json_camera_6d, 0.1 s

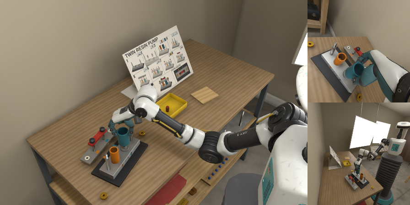R -130 127 1243, 0 75 66, -99 -7 9, 43, tips 15 16 124, 24 74 126, 6 74 125, -10 43 56, -22 42 51. Base. Camera 1061, 0 -75 -66
{"arm": {"position": [-0.130, 0.127, 1.243], "rotation": [-0.113, 0.658, -0.744, -0.994, -0.073, 0.087], "gripper": 0.043, "thumb": [0.015, 0.016, 0.124], "index": [0.024, 0.074, 0.126], "middle": [0.006, 0.074, 0.125], "ring": [-0.010, 0.043, 0.056], "little": [-0.022, 0.042, 0.051]}, "base": [0.000, 0.000, 0.000]}

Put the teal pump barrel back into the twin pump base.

{"arm": {"position": [-0.131, 0.131, 1.247], "rotation": [-0.114, 0.659, -0.744, -0.994, -0.074, 0.086], "gripper": 0.028, "thumb": [0.016, 0.025, 0.123], "index": [0.023, 0.069, 0.125], "middle": [0.006, 0.070, 0.124], "ring": [-0.010, 0.043, 0.056], "little": [-0.021, 0.041, 0.052]}, "base": [0.000, 0.000, 0.000]}
